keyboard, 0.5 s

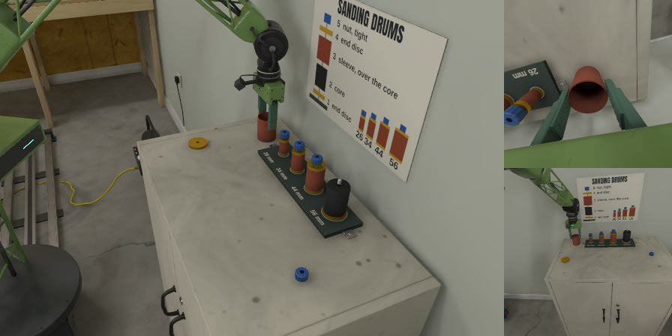R 49 606 1056, 0 100 0, -39 0 92, 57. Base. Camera 656, 1 59 81, 100 -1 0

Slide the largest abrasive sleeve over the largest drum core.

> d1 r22 s2 x5
